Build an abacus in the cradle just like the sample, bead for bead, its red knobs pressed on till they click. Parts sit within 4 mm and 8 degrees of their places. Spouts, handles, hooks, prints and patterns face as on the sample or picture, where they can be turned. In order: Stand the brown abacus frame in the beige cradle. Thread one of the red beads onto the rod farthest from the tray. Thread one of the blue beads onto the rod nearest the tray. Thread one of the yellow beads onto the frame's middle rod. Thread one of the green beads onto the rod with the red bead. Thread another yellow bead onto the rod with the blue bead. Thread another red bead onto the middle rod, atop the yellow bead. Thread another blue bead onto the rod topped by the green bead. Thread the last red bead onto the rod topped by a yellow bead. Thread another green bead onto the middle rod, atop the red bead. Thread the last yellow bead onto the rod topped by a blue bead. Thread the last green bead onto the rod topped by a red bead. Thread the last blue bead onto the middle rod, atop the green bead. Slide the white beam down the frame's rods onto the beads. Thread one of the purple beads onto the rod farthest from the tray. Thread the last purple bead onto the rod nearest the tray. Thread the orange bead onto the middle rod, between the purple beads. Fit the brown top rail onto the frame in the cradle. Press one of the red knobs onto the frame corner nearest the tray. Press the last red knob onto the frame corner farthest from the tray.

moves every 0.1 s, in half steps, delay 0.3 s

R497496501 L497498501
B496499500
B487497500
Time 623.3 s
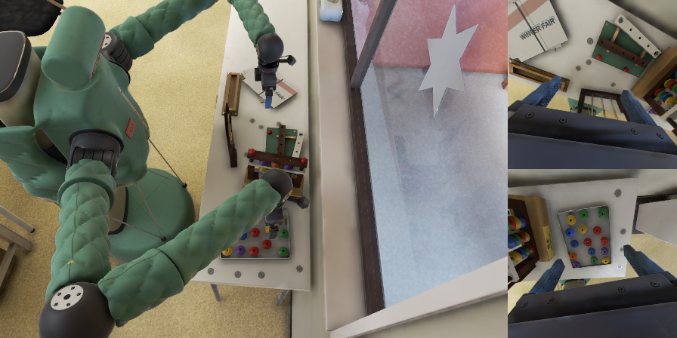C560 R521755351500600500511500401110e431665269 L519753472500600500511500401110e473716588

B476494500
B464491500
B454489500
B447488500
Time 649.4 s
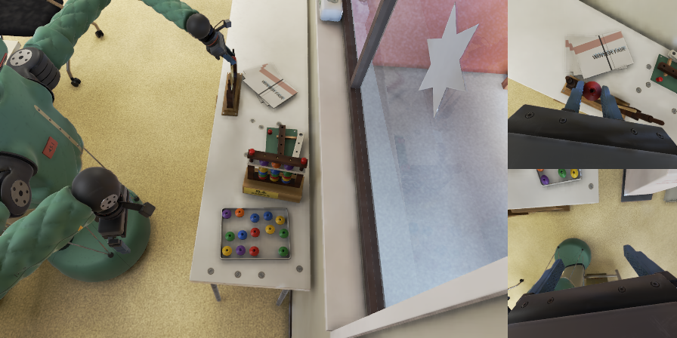C560 R429715327500600500511500401110e339668238 L487769532556582511519500402032e357726604

L498576499e510522498
L498564499e514516494
L498548499e511514496
L498532499e511510496
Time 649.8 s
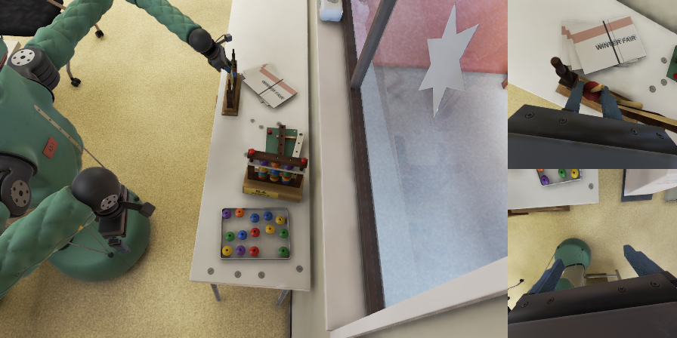C560 R430715327500600500511500401110e339668238 L487786532556582511519500402032e357732604

L498520499
hold
hold
L498496499
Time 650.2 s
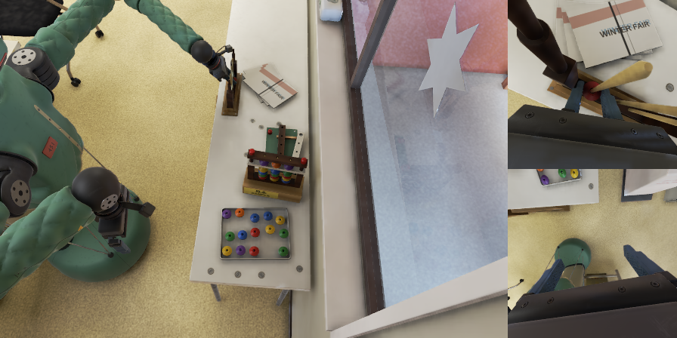C560 R430715327500600500511500401110e340668238 L487798532556582511519500402032e358735604

hold
L498498499500500500510
L498496499500500500506
L497496501
hold
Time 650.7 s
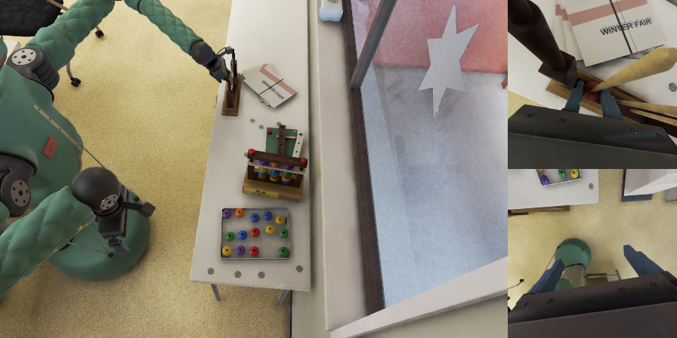C560 R430715327500600500511500401110e340667238 L487799532556582511519500402032e358735604

L498496499
L498486499
L492476498
L473472496
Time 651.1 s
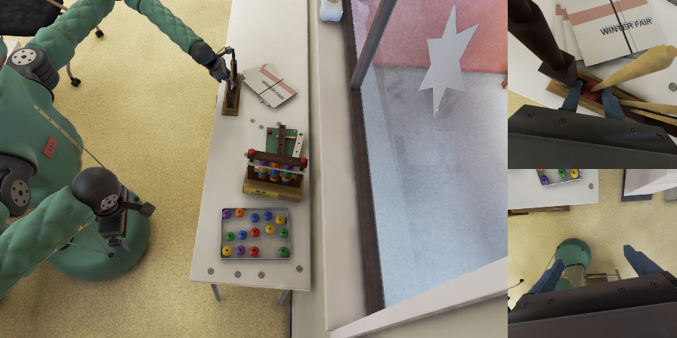C560 R430715327500600500511500401110e340667238 L486799532556582511519500402038e358735604

L456474489
L449478477
L452480458
L463482426500502500500e531496491
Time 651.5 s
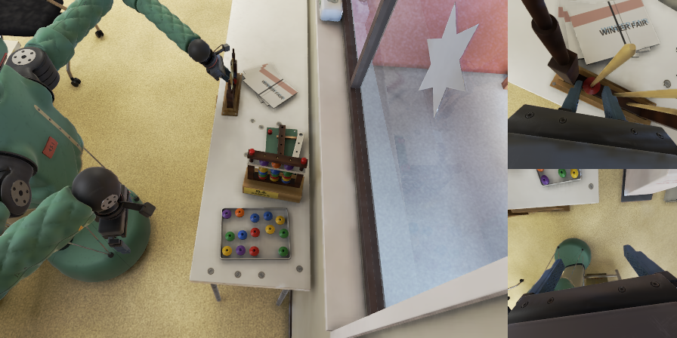C560 R430715327500600500511500401110e340667238 L483795531556582511519500402038e356734605

L474482395e564492479
L485482378500506500500e589492464
L492484373500510500500e596494461
L494484369500512500500e602496453
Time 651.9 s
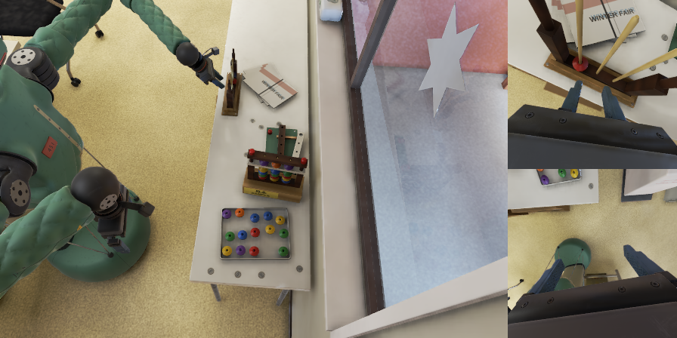C560 R429714327500600500511500401110e339667238 L474791518557582510518500402038e355734605

L495484372500512500500e602498448
L492484369500514500500e608498436
Re511494501 L494484374500512500500e602494435
L496488373500512500500e602494426
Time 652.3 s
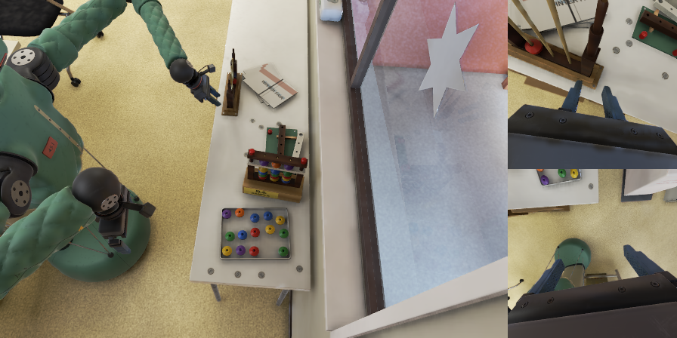C560 R430715326500600500511500401110e340667238 L472788490557582506511500401038e374732597

Re508502506 L500490370500514500500e602498417
L505484373498514499500e596494411
L507486374498514499500e593496408
L512496378499514502500e585508406
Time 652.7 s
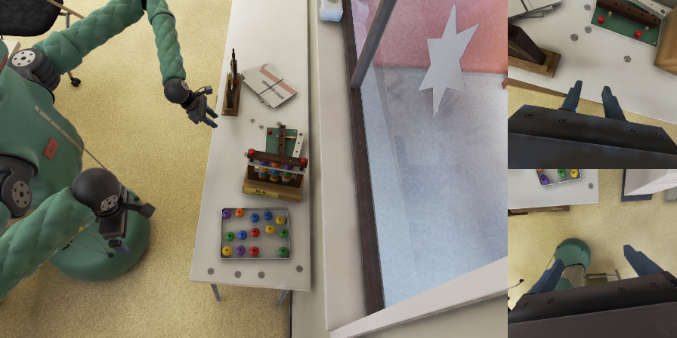C560 R430715326500600500511500401110e340669238 L471786461557582501501501400038e398731582

L521492374500514500500e584498394
L528502373500512500500e580504390
L536498375498514499500e570508392
L542498380498514499500e560508398
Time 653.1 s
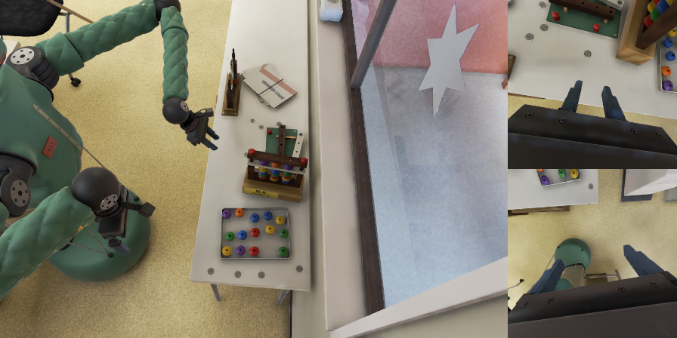C560 R429715326500600500511500401110e340667238 L474784433557582495491500400038e418729562

L549508384498514499500e555518395
L559510391498512499500e547518398
L566512399498512499500e539514403
L575518408499512497500
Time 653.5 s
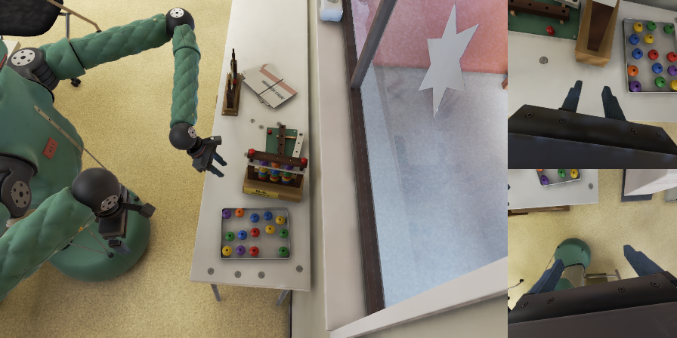C560 R430715326500600500511500401110e340668238 L483785405556582489481500402038e433729538

L581520415499510497500
L572522431498506499500
L564524445e518526424
L546528462e513520444
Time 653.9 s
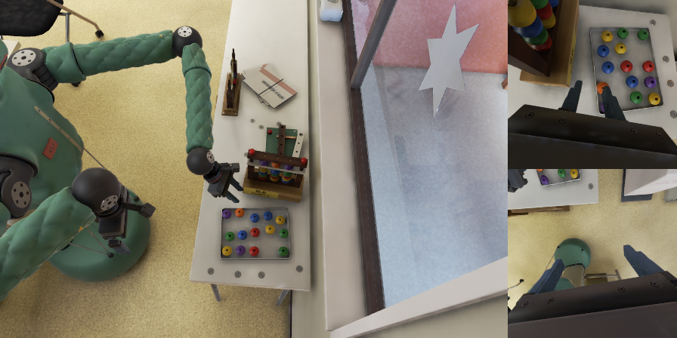C560 R430715326500600500511500401110e340667238 L498789382555582485472500404038e442732517

L531530478
L516526490
L506512501
L498508504
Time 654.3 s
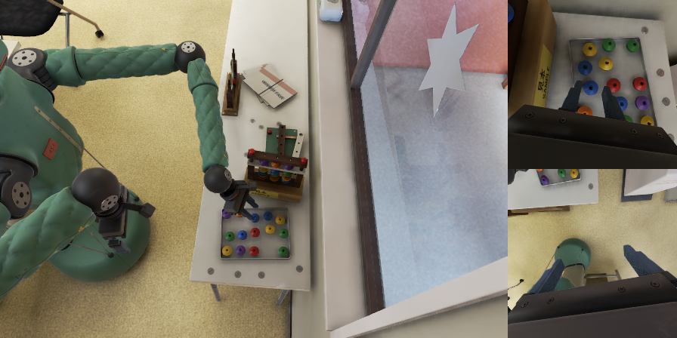C560 R429715326500600500511500401110e340667238 L511796370554582483470500404038e446736502

hold
hold
hold
hold
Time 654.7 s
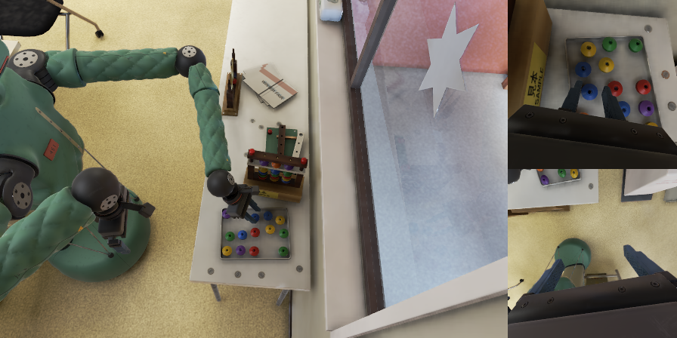C560 R429715326500600500511500401110e339668239 L512799370555582483471500404038e446739500

L498498504
L497498505
hold
hold
hold
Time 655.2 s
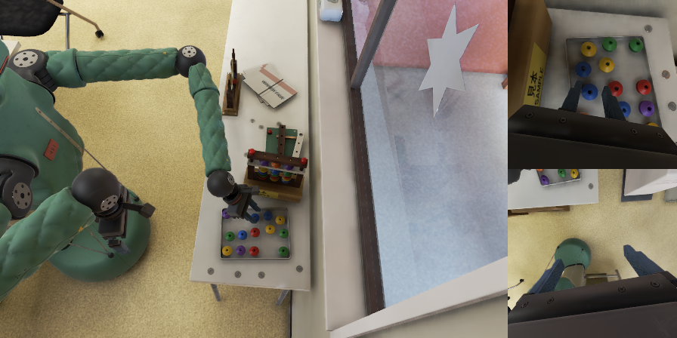C560 R430715326500600500511500401110e339668239 L512799370555582483471500404038e446739500

L499504502500500500504
L499512502
L499518502
L499520502
L496514503
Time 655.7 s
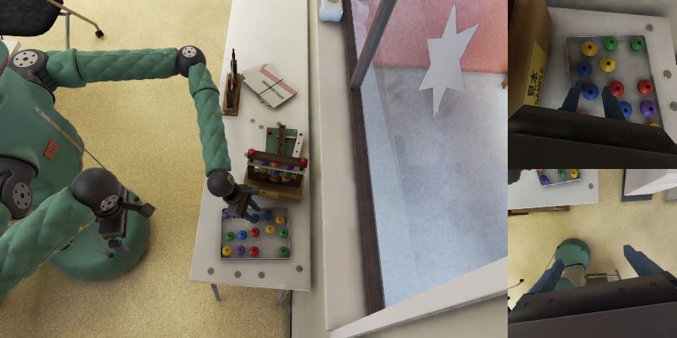C560 R429715326500600500511500401110e339668239 L512800370555582483471500404038e446740500

L496508503
L497502501
hold
hold
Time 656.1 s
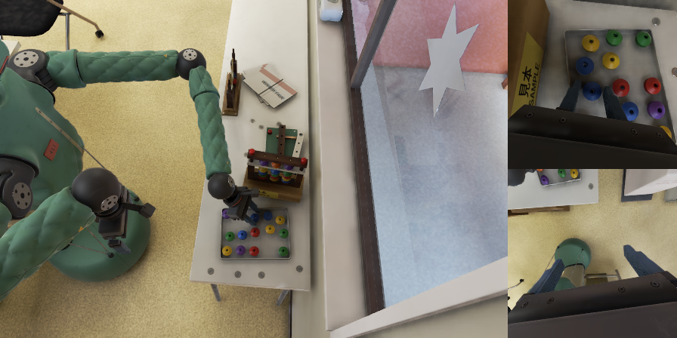C560 R430715326500600500511500401110e339668239 L512804370555582483471500404042e446743500

L499496502
L499496502500500500460
L499496502500500500460
L497496501500500500465
hold
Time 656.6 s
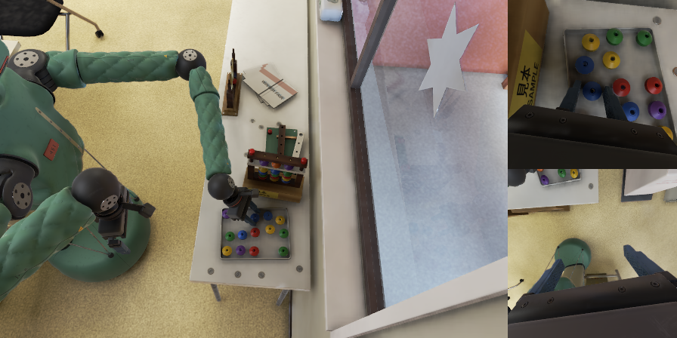C560 R430715326500600500511500401110e339668239 L512805370555582483471500404042e446743500

L499494502
L499484502
L496470503
L489452508e500478504
L479440519e498464517
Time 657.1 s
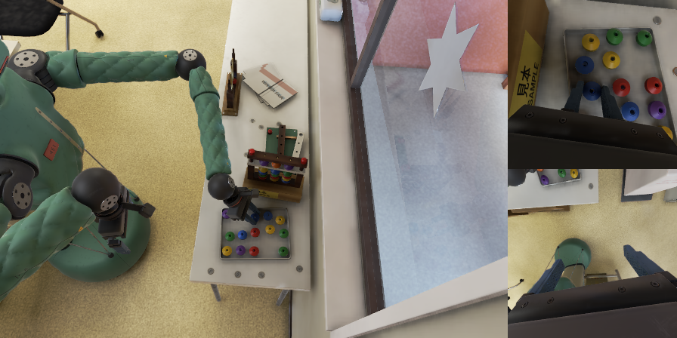C560 R430715326500600500511500401110e339668239 L512805370555582483471500404032e446743500

L456432538
L435434559
L424436576
L420444588e472468587
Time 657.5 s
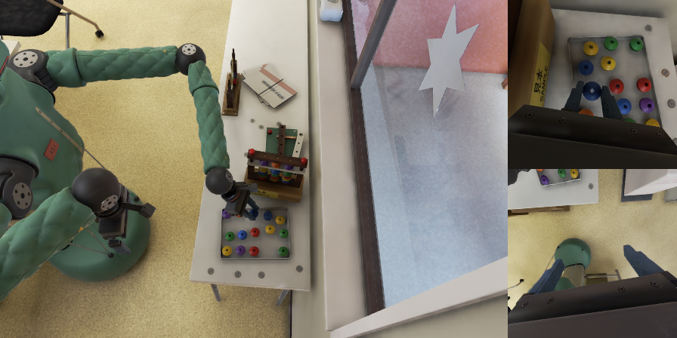C560 R430715326500600500511500401110e339668239 L510796372555582483470500404032e446737503

L428450596e466472595
L435450604e458478602
L445456611e451482603
L456458614e444484604
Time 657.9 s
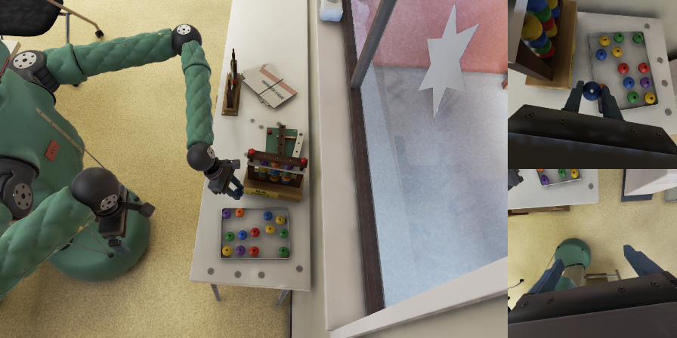C560 R429715326500600500511500401110e339669239 L495783388555582483471500404032e441730521

L464458621e435486608
L471462624e428486605
L481466627e420494606
L489468629e415496598
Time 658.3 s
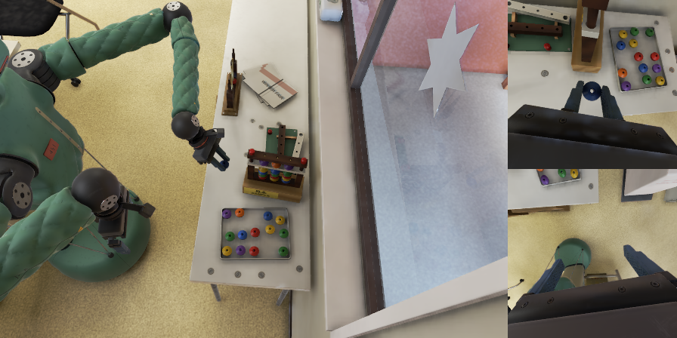C560 R430715326500600500511500401110e339668238 L483773411555582483470500404032e429724545

L496470630e410498596
L499474627e411506585
L504476630e410510578
L511478626e411510570
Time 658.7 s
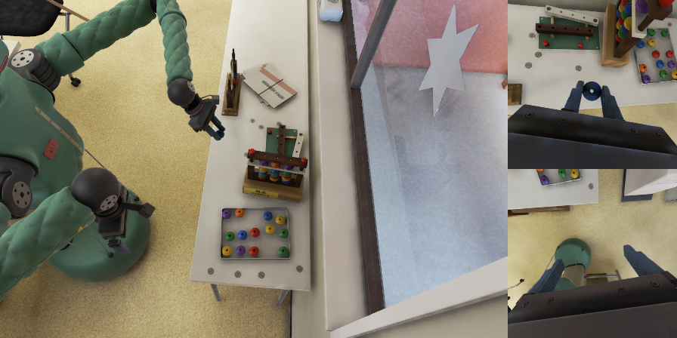C560 R430715326500600500511500401110e339669238 L479765439555582483470500404032e411721569

L513478625e414508560
L513480625e419510551
L513480625e418508548
L513482621
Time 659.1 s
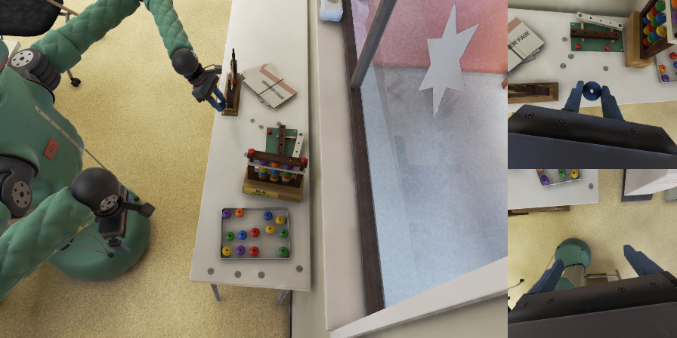C560 R429715326500600500511500401110e339669238 L480760467555582483470500405032e390722587

L512490602
L510498588
L505512565
L503520544
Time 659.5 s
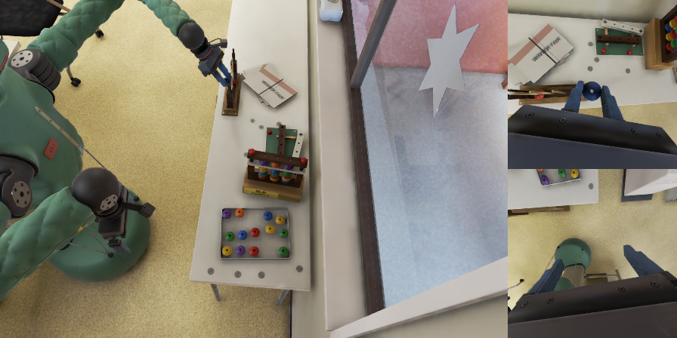C560 R429715326500600500511500401110e339669238 L483757494555582483470500405032e371724598

L501520521
L499514506
L498508499
hold
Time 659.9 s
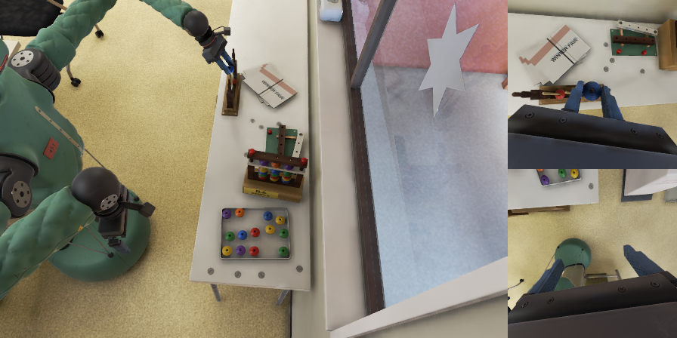C560 R430715327500600500511500401110e339669238 L485759509555582483470500404032e362727602

hold
hold
hold
hold
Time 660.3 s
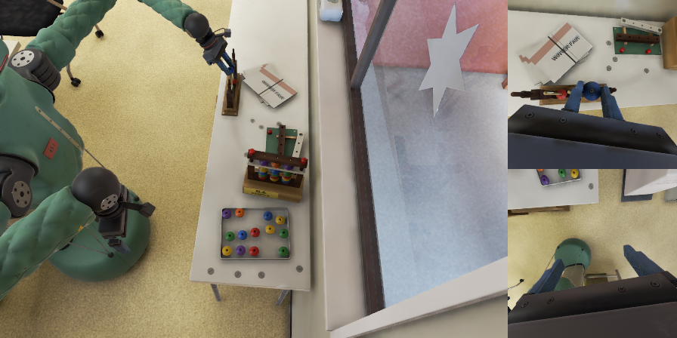C560 R430715327500600500511500401110e340669238 L485762510555582483471500404032e361728603

L499498497
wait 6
L497504501
L499510502e503496499
L499516502e505502498
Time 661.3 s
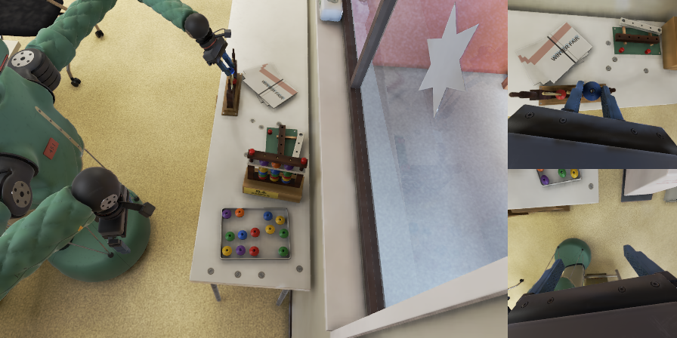C560 R430715327500600500511500401110e339669238 L485762510555582483471500404032e361728602

L497522501e505508498
L498542499
L498560499
L498570499
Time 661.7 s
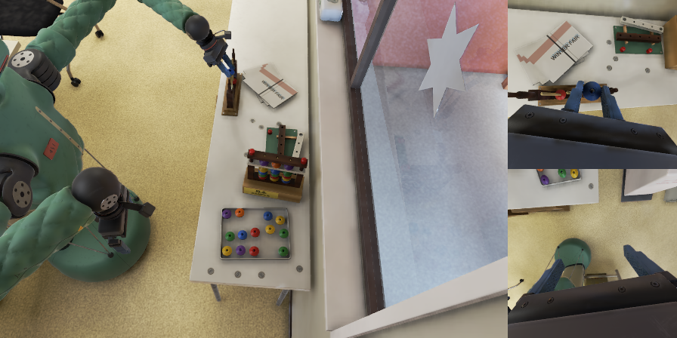C560 R430715326500600500511500401110e339669238 L485764510555582483471500404032e361728603

L497578501
L497576501
L497574501e508518497
L498562499
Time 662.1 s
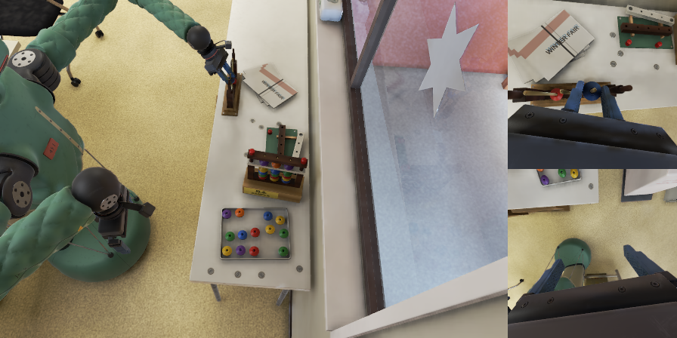C560 R430715326500600500511500401110e339669238 L485777510554582483470500404032e361733603

L498546499
L498532499
L497518501
L499504502
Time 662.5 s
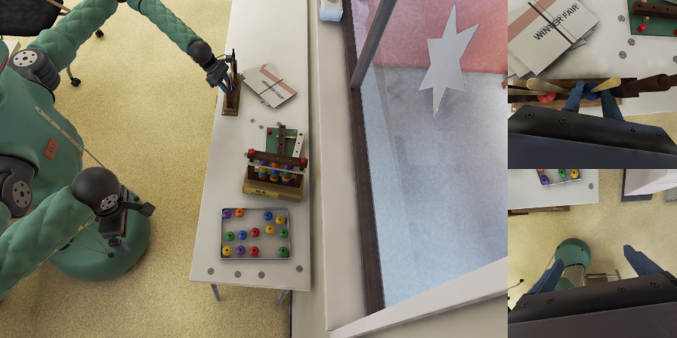C560 R430715327500600500511500401110e339669238 L485794510555582483471500404032e361737603

hold
hold
L498498499500500500510
L498498499500500500505
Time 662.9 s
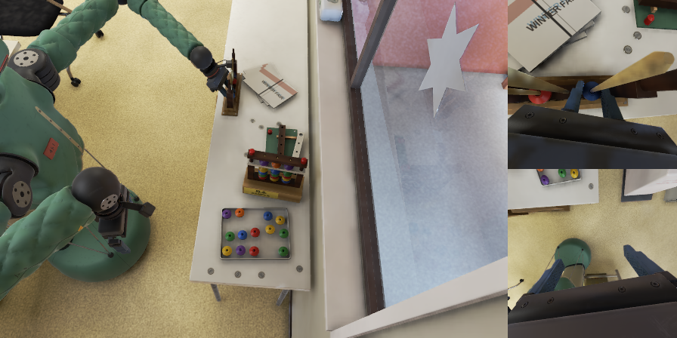C560 R430715327500600500511500401110e339669238 L485799510555582483471500404032e362739603

hold
hold
hold
hold
L498494499
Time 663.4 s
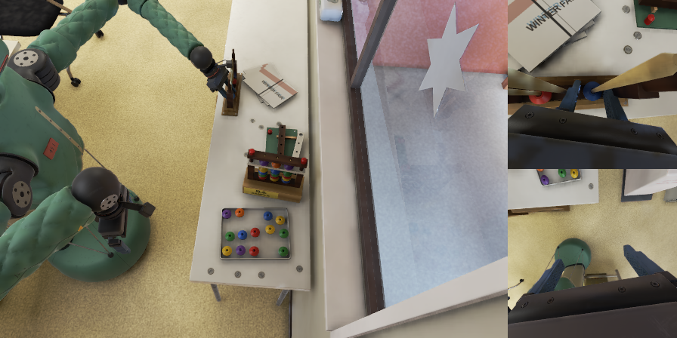C560 R430715327500600500511500401110e339669238 L485799510555582483471500404039e362739602

L497486501
L492478503
L474472507
L456472512
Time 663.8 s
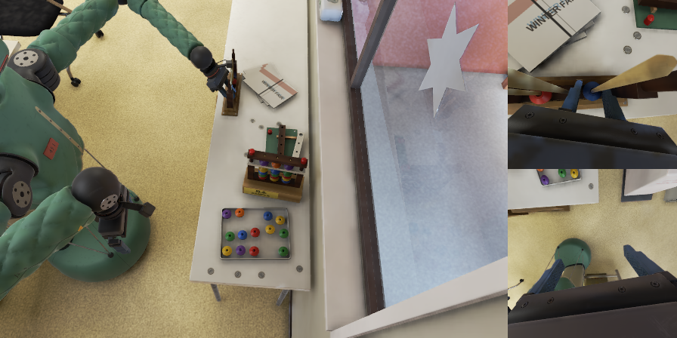C560 R430715327500600500511500401110e339669238 L485799510555582483471500404037e362739602

L445478506
L441484488
L446488455e500498500
L453492425e532494489
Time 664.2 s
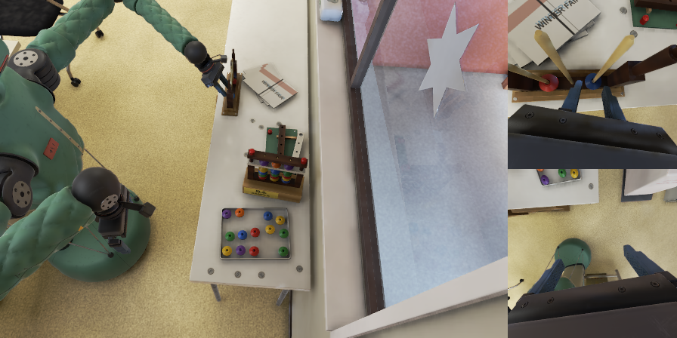C560 R430715327500600500511500401110e339669238 L479793511555582483471500404037e356738604

L459496399500498500500
L464498384500496500500
L471498374500496500500
L479500377500496500500e614506445
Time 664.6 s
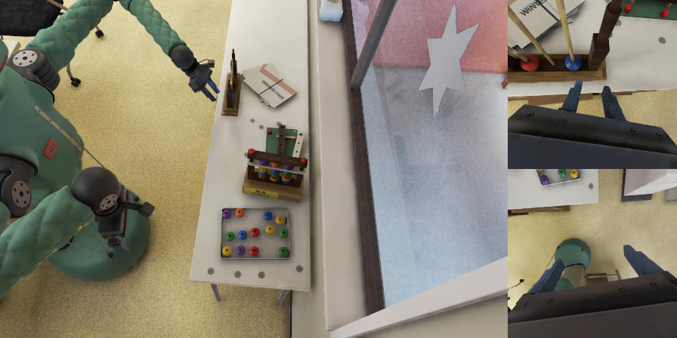C560 R429715327500600500511500401110e339669238 L468792500555582483471500404037e355737605

L487498375500494500500e625506433
L495496377500494500500e627510420
Re507496504 L504498377500494500500e627508411
L510498377500494500500e624510399
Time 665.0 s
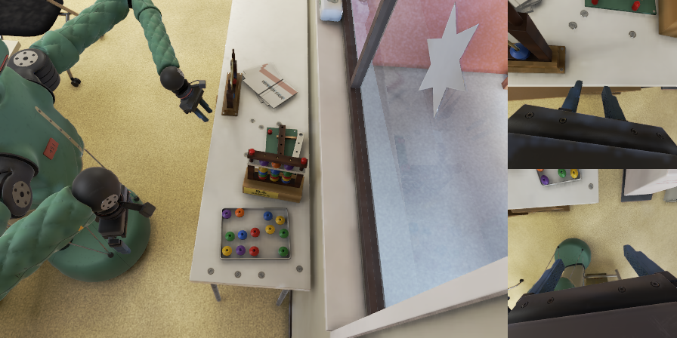C560 R430715326500600500511500401110e340669238 L462792472556582485474500403037e376738596

L517500377500494500500e618512394
L526494381498494499500e606506387
L531500384498496499500e594512388
L537498382498496499500e588508383
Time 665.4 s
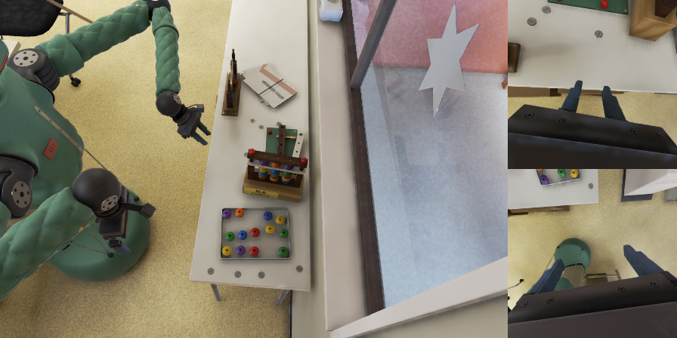C560 R430715326500600500511500401110e340669238 L464792444556582489479501402037e404740576

L543500387500494500500e578510380
L552494387500494500500e571504377
L557496394498494499500e557508386
L563498397499494497500e550508386
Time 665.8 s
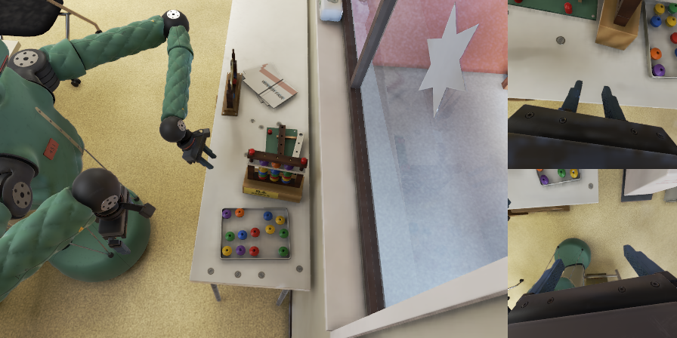C560 R430715326500600500511500401110e339669238 L472792418556582491483500401037e425741551

L572496400501494498500e545504384
L578498407500496500500e536508388
L585496411498496499500e530508392
L590498418499494497500e524508394
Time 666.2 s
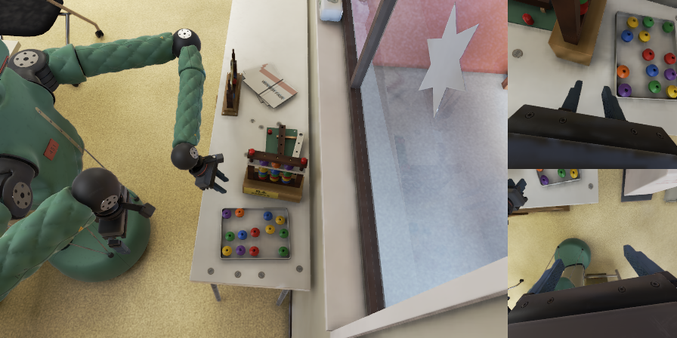C560 R430715326500600500511500401110e339668238 L485792393557582494488500401037e439742525

L592498428e518508402
L593498435498496499500e513506406
L588500445
L573504456
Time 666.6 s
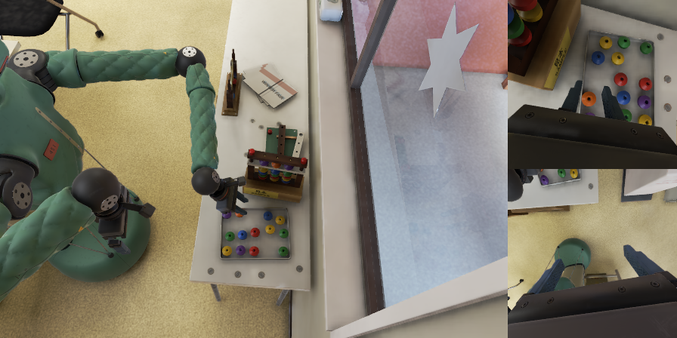C560 R430715326500600500511500401110e339668239 L505793373557582496493501400037e446742501

L555512471
L538522483
L519522494
L506514501
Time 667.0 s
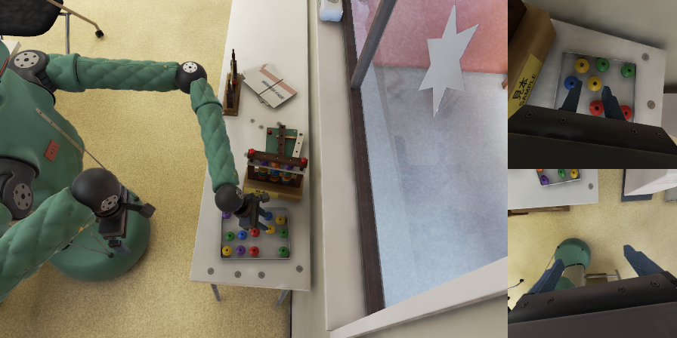C560 R430715326500600500511500401110e339668239 L522794361557582497494500400037e448743483

L500504504
L498500504
hold
hold
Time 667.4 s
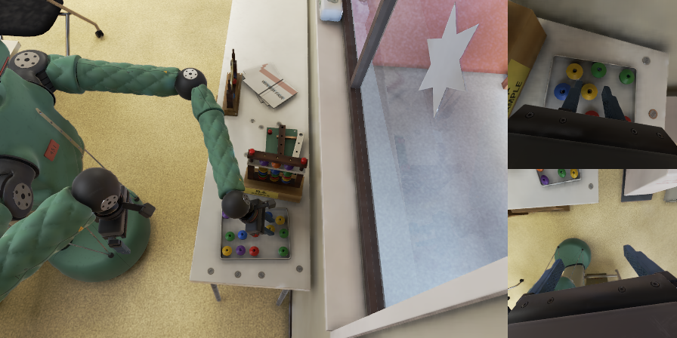C560 R430715326500600500511500401110e339668239 L526799359557582497494500400037e448746479

hold
hold
L498496504
L497494505
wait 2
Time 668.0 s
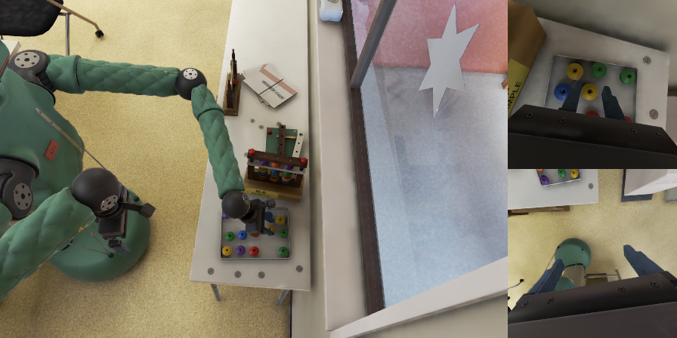C560 R430715326500600500511500401110e339668239 L526799359557582497494500400037e448746479

hold
L499504502500500500504e500504487
L499514502e499506488
L497520501e499518484
L497524501e499522484
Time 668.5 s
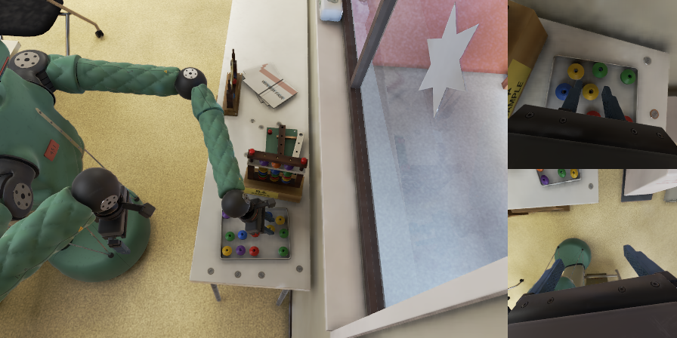C560 R430715326500600500511500401110e339668239 L526799360557582497494500400037e448746479

L497516501
L497510501
hold
hold
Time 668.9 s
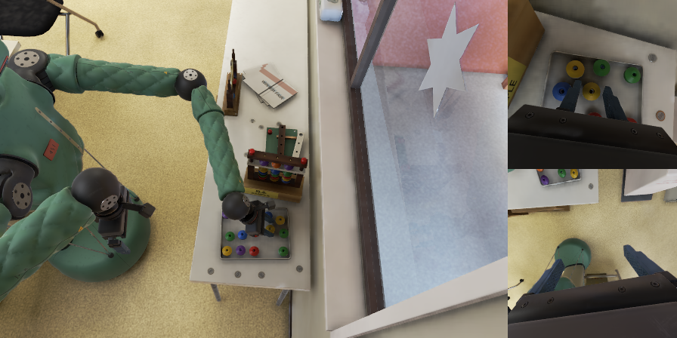C560 R430715326500600500511500401110e339668239 L526803360557582497494500400041e448748479

hold
hold
L499496502500500500460
hold
